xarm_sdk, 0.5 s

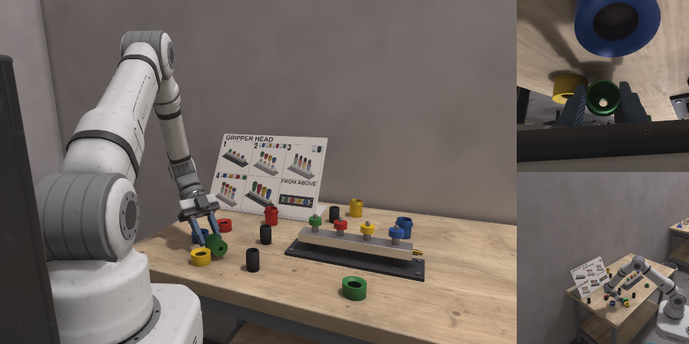R 508 -50 39, -46 -44 -77, 69 -73 0, 40. Camera -354 -274 432, 97 10 -23, 10 -100 -2
arm.set_servo_cartesian([507.8, -50.3, 38.7, -179.9, 39.5, 43.5])
arm.set_gripper_position(310)

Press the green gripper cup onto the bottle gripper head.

arm.set_servo_cartesian([496.8, -102.7, 104.7, -180.3, 24.4, 36.5])
arm.set_gripper_position(240)
